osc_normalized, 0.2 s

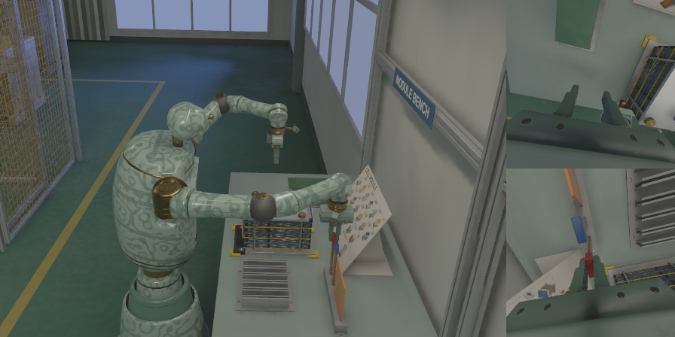R 656 -207 186, 0 0 -100, -100 6 0, 11. L 495 337 246, 0 0 -100, -5 -100 0, 44. Base. Camera 288 -1688 1155, 5 90 -43, 100 -4 2

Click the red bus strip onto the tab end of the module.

[-0.006, -0.001, 0.153, 0.000, 0.000, 0.000, 0.97, 0.000, 0.000, 0.000, 0.000, 0.000, 0.000, 0.20, 0.000, 0.000, 0.000]
